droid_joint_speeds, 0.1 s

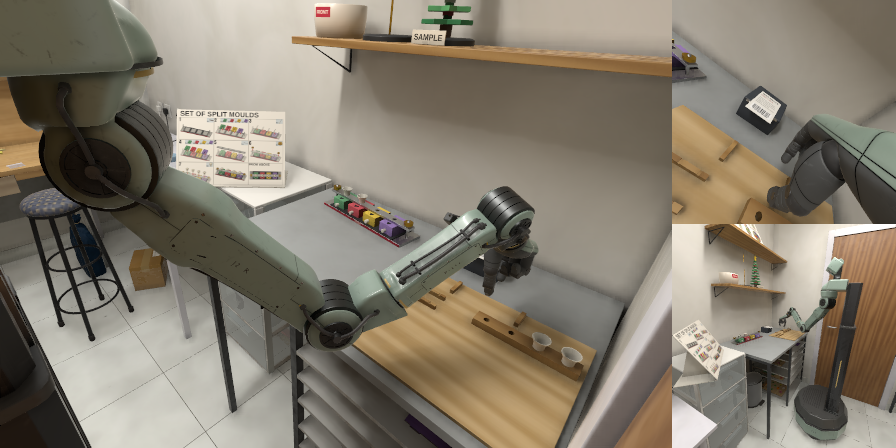R joints 35 37 91 20 -93 -25, 681 -309 105, 5 0 -100, 100 -3 5, 26, tips 19 25 149, 20 87 150, 8 52 89, -13 48 80. Torso joints 594. Base. Camera -47 -487 594, 65 59 -48, 69 -72 3

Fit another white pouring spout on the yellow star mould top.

[0.44, 0.26, -0.51, 0.28, 0.02, -0.43, 0.78, 0.000, 0.000, 0.000, 0.000, 0.000, 0.000, 0.000, 0.000, 0.000, 0.000, 0.000, 0.000, 0.000, 0.000, 0.000, 0.00]
